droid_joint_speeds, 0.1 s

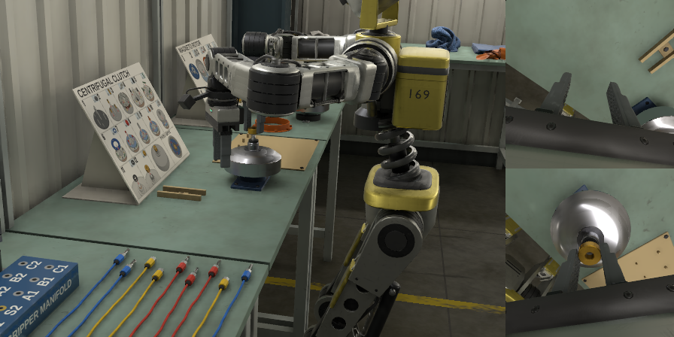R joints 85 18 -81 113 -92 99 -155, 334 -9 140, 0 0 -100, 94 -34 0, 29. L joints 98 71 -95 129 -86 90 -88, 333 261 136, 0 0 -100, 54 -84 0, 50. Torso joints 430. Base. Camera -90 1574 560, 25 -92 -31, -96 -27 3

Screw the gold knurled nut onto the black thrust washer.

[-0.02, 0.00, -0.02, 0.00, -0.03, -0.02, 0.00, 1.00, 0.00, 0.00, 0.00, 0.00, 0.00, 0.00, 0.00, 0.54, 0.000, 0.000, 0.000, 0.00]
